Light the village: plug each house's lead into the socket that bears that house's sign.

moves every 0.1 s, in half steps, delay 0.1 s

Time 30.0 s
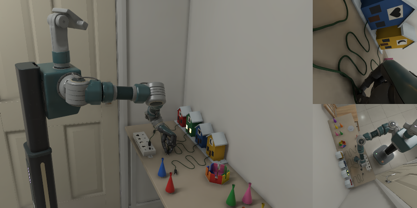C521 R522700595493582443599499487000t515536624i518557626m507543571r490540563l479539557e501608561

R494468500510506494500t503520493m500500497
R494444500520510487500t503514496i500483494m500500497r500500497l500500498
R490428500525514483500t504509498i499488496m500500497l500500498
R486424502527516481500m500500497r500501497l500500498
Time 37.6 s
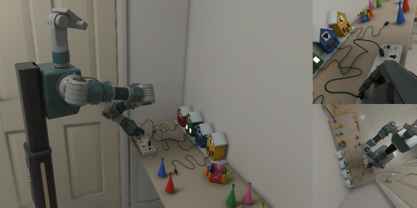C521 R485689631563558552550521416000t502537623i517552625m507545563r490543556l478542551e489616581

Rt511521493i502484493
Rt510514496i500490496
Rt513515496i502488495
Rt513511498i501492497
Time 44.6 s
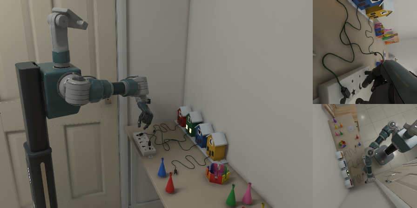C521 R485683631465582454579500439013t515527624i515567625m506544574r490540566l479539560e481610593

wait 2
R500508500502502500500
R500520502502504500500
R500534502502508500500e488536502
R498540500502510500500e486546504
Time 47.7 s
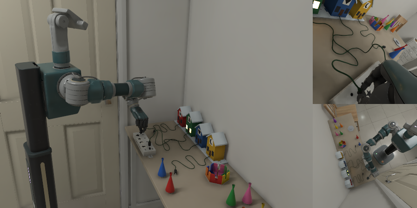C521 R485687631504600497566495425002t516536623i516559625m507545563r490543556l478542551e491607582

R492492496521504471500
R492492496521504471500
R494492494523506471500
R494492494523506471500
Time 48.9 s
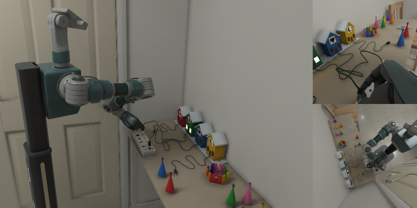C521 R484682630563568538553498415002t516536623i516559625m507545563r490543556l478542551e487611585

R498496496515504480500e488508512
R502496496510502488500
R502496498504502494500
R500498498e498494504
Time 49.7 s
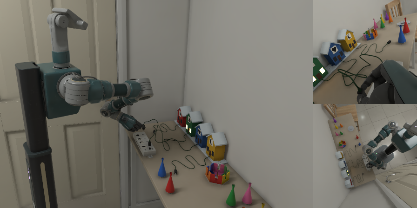C521 R485682629571557542551500414002t516536623i516559625m507545563r490543556l478542551e485612587

R492526512496500494500
R494530512496500494500
R494528508e488526504
R496522502e496524496
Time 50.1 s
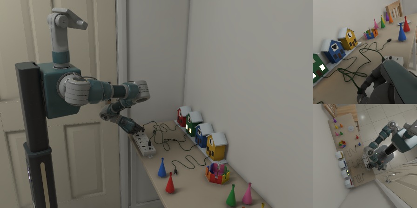C521 R484688632573556540551496414002t516536623i516559625m507545563r490543556l478542551e481617590

R498514498e500518494
R498508498e500512496
R498506500t500507498i501492497
Rt500509498i501490497
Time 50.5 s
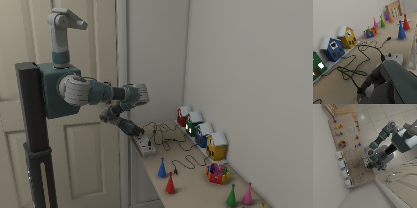C521 R484690631573556540551496414001t516536623i516559625m507545563r490543556l478542551e481620590

Rt500511497i502488496
R498502500t500513496i502487495
Rt501514495i503485494
R498504500498498500500t501520492i503479491
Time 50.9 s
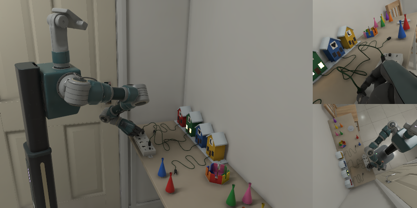C521 R484690632573556540551496414000t516536623i516558625m507545563r490543556l478542551e481620590

R496508502492498496500t503531485i506470484e486498514
R494516506488500494500t503532484i507468483e475506523
R492522506490500496500i507468482
R494526502i507467482
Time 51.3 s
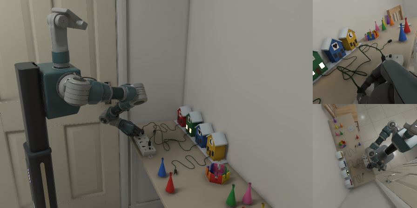C521 R483691632575555537550489414000t517538623i516558625m507545563r490543556l478542551e478620593

R496526502
R498522502
hold
hold
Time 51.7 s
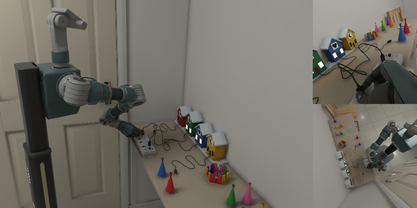C521 R483693632575555536550488414000t520539622i516559625m507545563r490543556l478542551e477622593

R496506502500500502500t499523489i505473487
R496502500t499508497i501490497
R498502500t500499500i500501500
Rt500499500i500501500
Rt500498500i500501500
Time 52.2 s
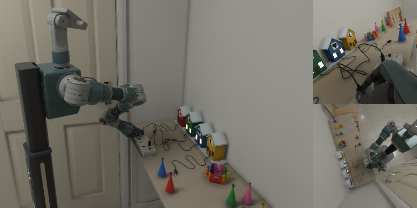C521 R483693632575556536551488415000t521538623i516562626m507545563r490543556l478542551e477621593

R498500500t500498500
R496496500t500497500i500501499
R494480498498498502500t498493501i500504499m500499504r500499504l500499503e502478506
R494464498496496504500t496493501i499504499e508456508
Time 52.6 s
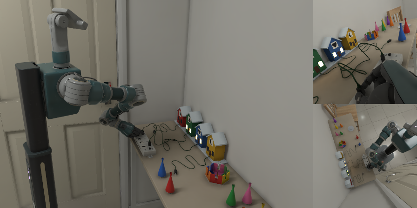C521 R483692632574556537551488415004t520535623i516564625m507545563r490543556l478542551e478620593

R494454498488490508500t496494501i500503500m500499507r500498507l501498506e518448499
R496450498478484515500i500500501m500500505e528454485
R498448500475482517500t498498501m500501504r499501503l500500503e533458475
R500450502477480519500m500500502r500500502l500500502e533458473
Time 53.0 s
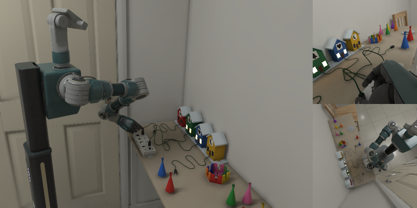C521 R482683632566566536559484421012t516528624i515567625m507544570r490541563l479539557e483609591

R502452508477480519500m500500502r500500502e531464471
R506452514477480517500m500500502r500499502e527462473
R515460522477480517500m500500502l500500501e517448483
R523470529477480517500
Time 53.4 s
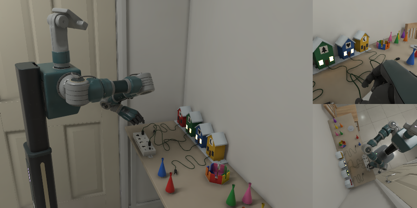C521 R483673634551580532573480434013t515527625i515567626m507544573r490541565l478539559e488600586

R527484535477482517500
R529502535477482519500l501500500
R531512535477480519500e508496490
R531518535477480519500e504506496
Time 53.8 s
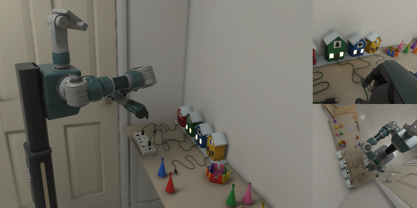C521 R488672641535591523584480449013t515527625i515567626m507544574r490540566l479539559e490594584

R529522531477480517500e504510502
R527526529477478517500
R525526529477480517500
R525528529477480519500
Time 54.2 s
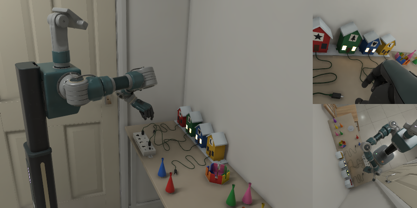C521 R495677647520597510593484466013t515527625i515567626m507544574r490540566l479539559e489596584

R523530529477480519500e492530508
R523532527477480517500e492546508
R523532527477480517500e488554510
R521532525477480517500e482550515
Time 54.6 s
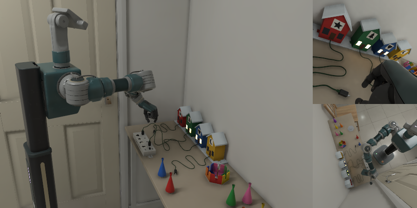C521 R500684653506600494598493482013t515527625i515567626m507544574r490540566l479539559e487605586

R517530519482484513500e481542517
R510524512490490508500e486532508
R504514506
R500504500500498500500
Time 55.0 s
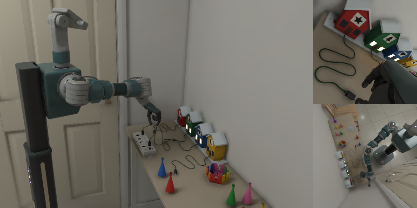C521 R503690656498599483600500492013t515527625i515567626m507544574r490540566l479539559e485611588

hold
hold
R498508500
R498518502502500500500e494526502
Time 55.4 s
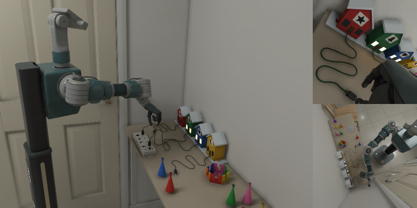C521 R503690656499599483600500492013t515527625i515567626m507544574r490540566l479539559e485611588

R498532502504500500500e494542494
R500542498506500500500e496548488
R500538498e492542494
R498530500e490530496
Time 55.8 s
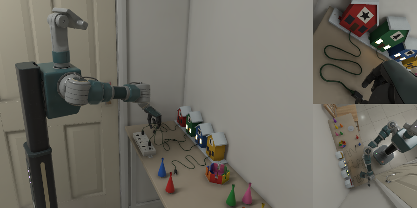C521 R503698656498599486600501492013t515527625i515567626m507544574r490540566l479539559e484620587

R496520500e490524502
R496512500e494518496
Re496514496
R498508498500500500500
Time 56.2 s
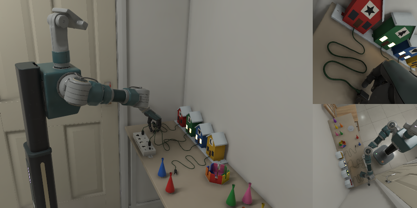C521 R503700656499599486600500492013t515528624i515567626m507544574r490540566l479539559e483623586

hold
hold
R498504500
R498502500t500503500i500497500
Rt500505500i500495500e498508496
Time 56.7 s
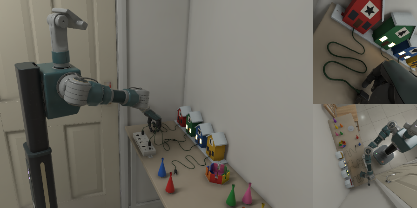C521 R503700656499599486600500492013t515527625i515566626m507544574r490540566l479539559e482624586

Rt500506500i500494500
Rt500505500i501493500
Rt500505500i501493500
Rt500505500i501492500
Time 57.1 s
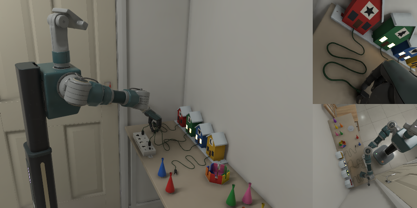C521 R504700656499599486600500492003t515534625i515561626m507544574r490540566l479539559e483624586

Rt500505500i501491499
Rt501505498i502491497
Rt502513495i503485494m500500498r500500498l500500498
Rt502520492i504479491m500500497r500500497
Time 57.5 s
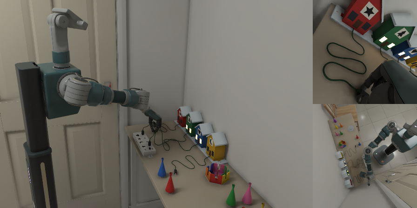C521 R504700656499599486600500492001t515535625i516558626m507544573r490540565l479539559e483624586

R496502498t502521492i503479491m500500497r500500497l501500497
R498498492t502520492i503479491m500500497r500500497
R501496484m500500497r500500497l501501498e511506482
R505494470m500500497r500500497l500500498e521506469
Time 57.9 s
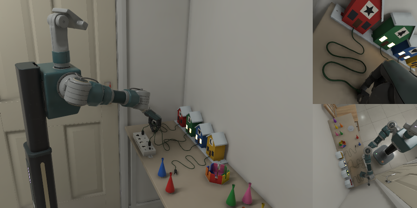C521 R504700655499599486600500492000t515536624i516558626m507544569r490540561l479540556e484625584

R511494458t502513495i502485494m500500497r500500497l500500498
R513496454t502508497i501490496m500500497l500500498
R513500456m500500497r500501497l500501498
R509504466t502510497m500500497l500501498
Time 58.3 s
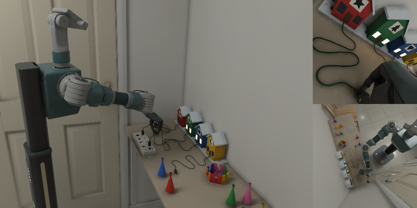C521 R507700646499599487600500492001t515535624i516557626m507544565r490540558l479540553e490624575

R505506478t501508498i501493498
R500504490t500503499i500498499m500500501r500500501l500500501
Rt500499500i500501500
Rt500499500i500501500r500499501
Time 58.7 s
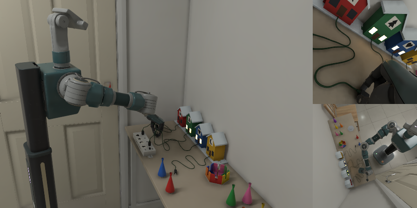C521 R508700643499599487600500492003t515534624i516558626m507544565r490541558l478541553e492624573

Rt500498500i500502500l500499500
Rt500498500
Rt500495500i499507500m500500502r500500501l500500501
R498500500t501494500i499509500m500501503r500500503l501499504
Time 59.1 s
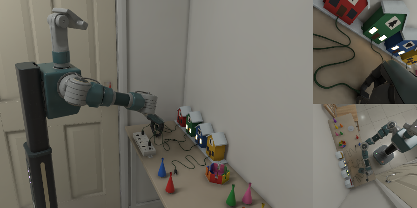C521 R508700643499599486600500492007t514530624i516560625m507544566r490540559l478540553e492624573

Rt501497500i499509500m499500504r500499504
Rt500499500i499507500m499501504l501499504
Rm500500502r500500502l500500503
R498500500494500500500i500502500m500500502r500500502
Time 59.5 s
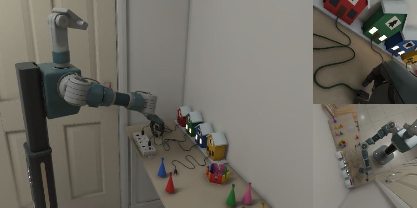C521 R508700643499599486600500492016t515527624i515570625m506545570r491539563l479539558e492624573

R498500502486500500500t501505499i501496499m500499503r500501503
R498500506478500501500t501511498i502489498m500499500r499501500l500501498
R498500506472500501500t501509498i501491498m500500497r500500497l501500497
R500498508468500501500t501507498i501493498m500500497r500500497l501501497e454514553
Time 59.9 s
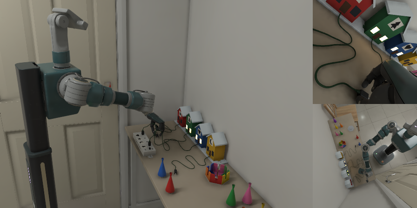C521 R508701643498596472600500492003t516535623i516562624m506544571r490540563l479539557e487624580

R498498508468500501500t499492502i499505502m500499503r500500502l500500502e446522554
R496502506468500503500t499489502i498506502r500500502l500500502
R498504504468500503500r500500502
R500504504476500501500t500497500i500501500m500501502r500500502l500500501
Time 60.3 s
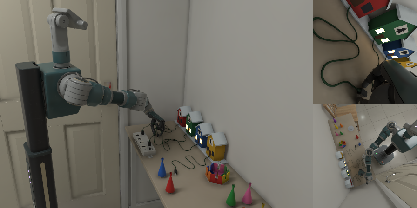C521 R508701644495586450600501492013t515527624i515567625m506543573r490540564l479539558e474628592

R498502502484500499500
R498500500492500498500t500501500i500499500l500500501
R498500498
hold
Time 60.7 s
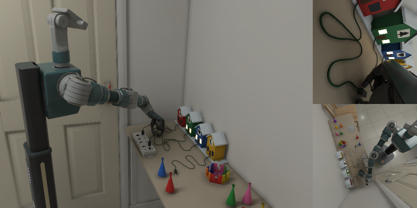C521 R508701644495582443600500492014t514527624i515567625m507544574r490540566l478539559e467629598

Rt501501500
hold
R498502498
R498504498
hold
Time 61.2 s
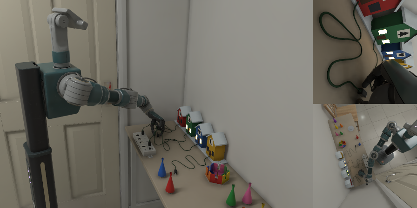C521 R508701644496582443600500492013t514527624i515566625m507544574r490540566l478539559e467629598

Rt502501500
hold
Rt503502500
R498504498500498500500
R498504498500488500500
R498504498500480500500
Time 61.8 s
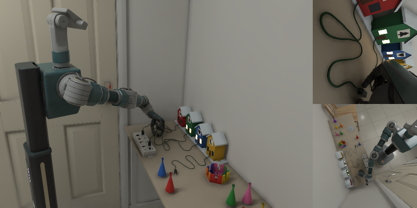C521 R508701644496582443600500493013t514527624i515566625m507544574r490540566l478539559e468629597

R500502498500476500500e535508469
R498502498500478500500t504502500
R498502496500486500500
hold
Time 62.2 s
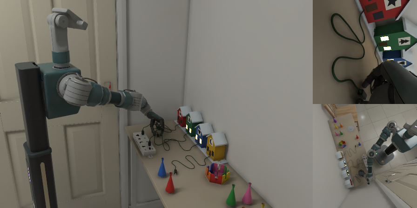C521 R508701644505582443600500509013t515528624i515566625m507544574r490540566l478539559e474629592

R498504498500498500500
Rt501503500i500497500
Rt501505500i501495500
Rt501505500
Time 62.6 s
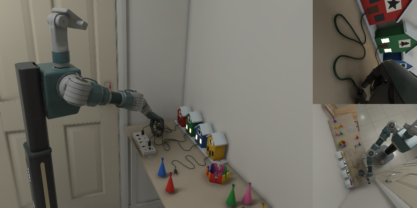C521 R508701644506582443599500511011t514528624i515565625m507544574r490540566l478539559e474629592

Rt501505500i501494500
R498504496t501505500i501494500
Ri501493500
Rt500505500i501492499
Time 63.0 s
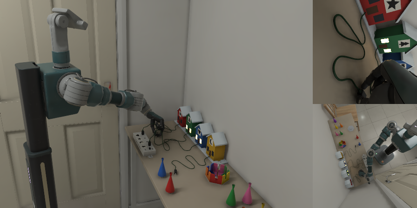C521 R509701644507582443599499511004t515534625i515562626m507544575r490540566l478539559e474629592

Rt500505500i501491499
Rt500505498i501491497m500500499
Rt502512495i503484494m500500497r500501498l501500498
Rt502519492i504478491r500500497
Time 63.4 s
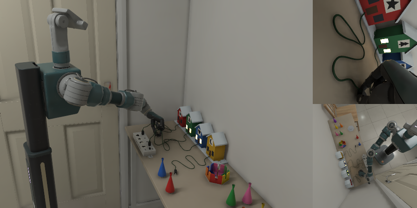C521 R509701644507582443599499511001t515536625i515559627m507544574r490540566l478539559e475629592

Rt502520492i504478491m500500497r500500497l501500497
Ri504478491m500500497r500500497
R494498498m500500497r500500497l500500498
R494490498502502500500m500500497r500500497l500500498
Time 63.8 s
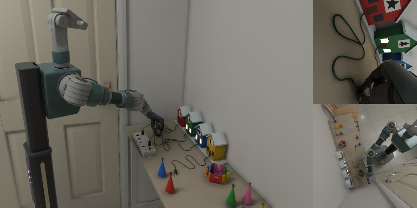C521 R509701644507582443599499511000t515537624i516559626m507544570r490540562l479540556e475629592

R496470496512506496500m500500497r500500497l500500498
R498452494520512491500t502513496i503483494m500500497r500500497l500501498
R498440490526516487500t501508498i501488496m500500497l500501498
R494438490530518485500t501510497i501486495m500500497r500501498l500501498
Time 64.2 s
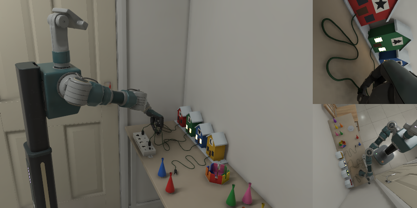C521 R508694644507587451600494504000t515536624i517558626m507544566r491540559l479540553e482625586

R492438488530518485500t502510497i501488496e539460471
R490440488530518485500t502513495i502486495m500501498r499501499l500501499e535446477
R490442488530520485500t502515495i503485494r499501499l500501499e529440481
R488442486528520487500t502517494i503482493e525448479
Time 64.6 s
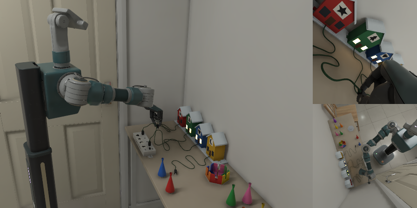C521 R507681642513595471598483489001t515536624i516558626m507545563r490541557l478541551e491614580

R485442484528518487500t502515495i503485494r500502499e523450477
R483444483530518485500t502517494i503483493e519444481
R483444479530520485500t502518493i503481492e515436483
R481446479530520485500t503520492i503479491e512436488
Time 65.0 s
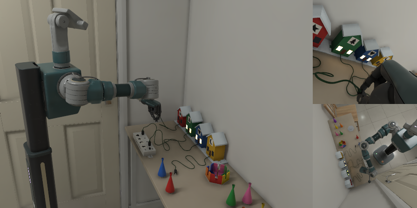C521 R504669640520597490593478471001t515536624i516558626m507545563r490543556l478542551e495602575

R477448477530518485500i504479492
R473452473528518485500e502436492
R471454469528518485500e494424500
R467460467530520485500e494432496
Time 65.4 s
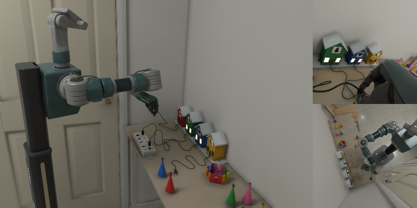C521 R501658635531595508585476454000t515537624i520558626m507545563r490543556l478542551e496588573

R463476461530520487500i499478490e492450498
R461494457530518485500e492474504
R463518461528518485500t506518493e496510510
R467538469530518485500t507516495i497481492e495528520
